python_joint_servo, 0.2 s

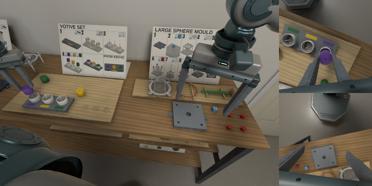R joints 105 18 -81 116 -70 96 -79, 442 -4 1097, 0 0 -100, 0 100 0, 128. L joints 28 122 -56 104 -65 63 -145, 278 727 980, 0 0 -100, -76 65 0, 39. Torso joints 680. Base. Camera 125 40 1407, 61 32 -72, 47 -88 0
right.servo_j([1.840, 0.310, -1.406, 2.029, -1.230, 1.672, -1.382])
right.gripper.move(0.128)
left.servo_j([0.493, 2.131, -0.986, 1.808, -1.143, 1.094, -2.534])
left.gripper.move(0.039)
torso.move(0.680)
base.move(0.000, 0.000, 0.000)

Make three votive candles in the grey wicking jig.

left.servo_j([0.486, 2.102, -1.018, 1.813, -1.172, 1.050, -2.519])
left.gripper.move(0.034)
